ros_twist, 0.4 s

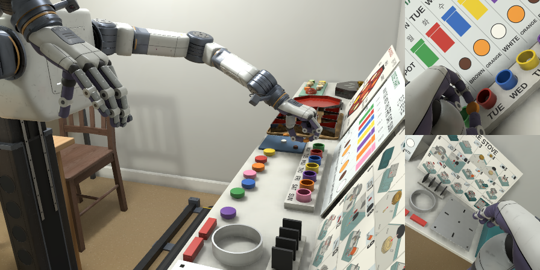R 460 -333 301, 0 0 -100, 100 0 0, 96, tips 15 -12 123, 21 106 124, 4 106 125, -13 107 122, -28 104 102. L 714 285 53, 28 -3 -96, -94 20 -28, 7, tips 18 -31 107, 18 -61 108, 7 -45 65, -10 -42 58, -22 -41 53. Base. Camera 848 -796 459, -38 87 -33, 92 38 -5

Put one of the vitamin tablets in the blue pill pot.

right_twist: {linear: {x: 0.000, y: 0.000, z: 0.000}, angular: {x: 0.00, y: 0.00, z: 0.00}}
right_gripper: {position: 0.096}
right_thumb: {thumb_x: 0.000, thumb_y: 0.000, thumb_z: 0.000}
right_index: {index_x: 0.000, index_y: 0.000, index_z: 0.000}
right_middle: {middle_x: 0.000, middle_y: 0.000, middle_z: 0.000}
right_ring: {ring_x: 0.000, ring_y: 0.000, ring_z: 0.000}
right_little: {little_x: 0.000, little_y: 0.000, little_z: 0.000}
left_twist: {linear: {x: 0.067, y: -0.145, z: -0.021}, angular: {x: -0.09, y: -0.30, z: 0.40}}
left_gripper: {position: 0.000}
left_thumb: {thumb_x: 0.000, thumb_y: 0.000, thumb_z: 0.000}
left_index: {index_x: 0.000, index_y: 0.000, index_z: 0.000}
left_middle: {middle_x: 0.000, middle_y: 0.000, middle_z: 0.000}
left_ring: {ring_x: 0.000, ring_y: 0.000, ring_z: 0.000}
left_little: {little_x: 0.000, little_y: 0.000, little_z: 0.000}
cmd_vel: {linear: {x: 0.000, y: 0.000}, angular: {z: 0.000}}
